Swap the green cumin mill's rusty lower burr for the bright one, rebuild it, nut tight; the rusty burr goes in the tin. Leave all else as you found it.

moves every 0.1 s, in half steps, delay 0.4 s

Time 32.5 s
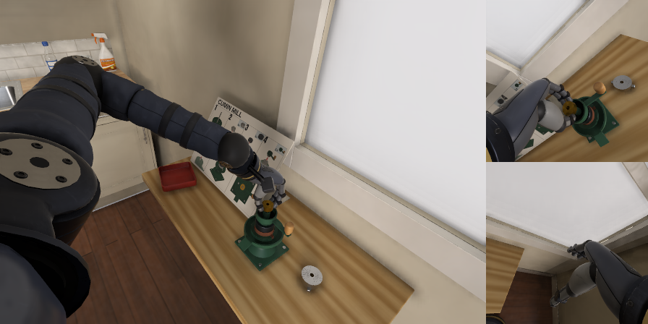C535 R583527281500600500594500535096t515488623i521606624m504606625r487607622l472604602e567510197 L523619368500600499427500432023t514472624i524434625m507435625r490458556l478458551e431545367

L502498500501418504500
L502498500501462504500
L500498500500490502500
hold
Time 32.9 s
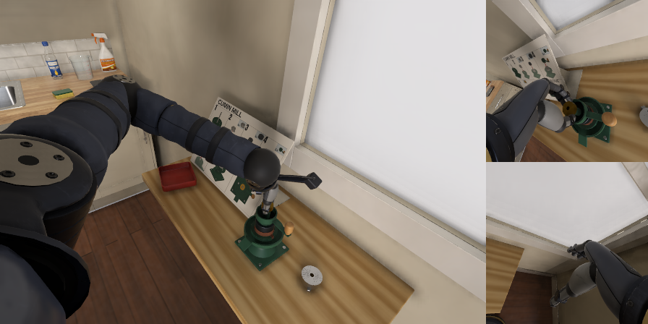C535 R583527280500600500594500535096t515488623i521606624m504606625r487607622l472604602e567510197 L523619368501600499500499400023t514473624i524434625m506435625r490457556l478458551e450554370

Lt505485496i499507498m500505498
L502498500500504502500t502493498i500503499m500502499
L502498500500512500500t499500500i500499500m500499500
L502500500500532500500t499502500i500499500m500498500
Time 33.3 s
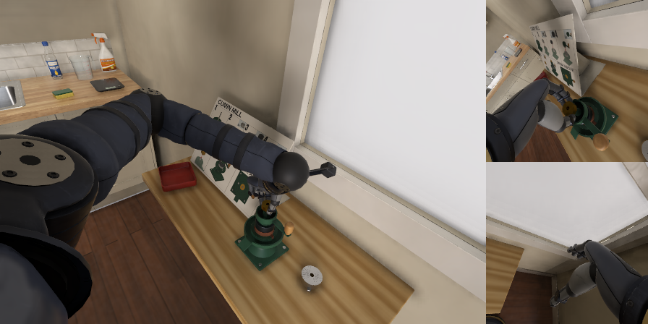C535 R583527280500600500594500535096t515488623i521606624m504606625r487607622l472604602e567510197 L523619368500600500526500404023t514473624i524434625m506435625r490457556l478458551e455557369

L500500500500556500500t500503500i500498500m500497500
L500500500498580500500t500503500i500496500m500497500
L498500500498598500500t500503500m500497500
L496500499500608500500i500498500
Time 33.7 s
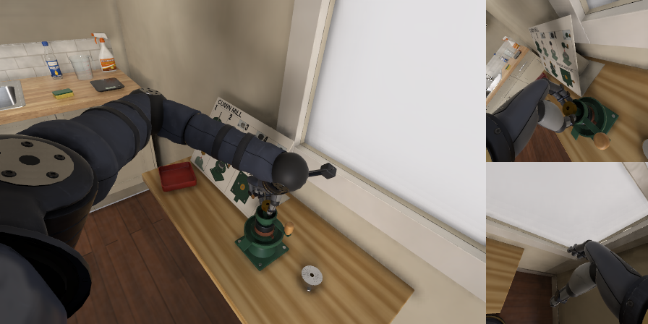C535 R583527280500600500594500535096t515488623i521606624m504606625r487607622l472604602e567510197 L523619368500600500522500403025t514474624i524433625m505435625r490457556l478458551e454556369

L496500499500610500500
L498500498500600500500m500499500r500501502l500501501
L500500500498582498500t501500500i500499500m501499500r500502506l501502505
L500500500498570498500m501499500r500501504l500501504
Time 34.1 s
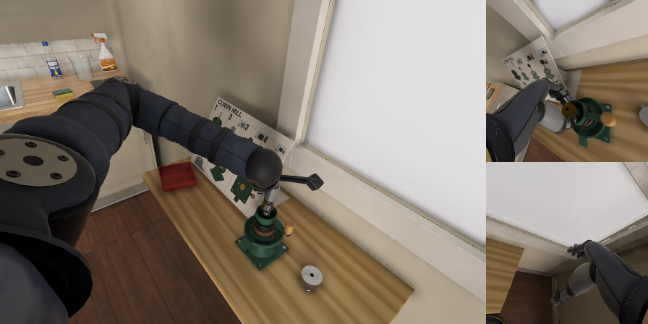C535 R584527280500600500594500535096t515488623i521606624m504606625r487607622l472604602e567510197 L523619369500600500458500409033t514478624i524429625m505430625r490457556l478458551e436547368

L500498500500566498500l501502504
L500498500500560500500m500499500r500502504l501502503
L500500502498556500500l501501503
L500500502498556498500
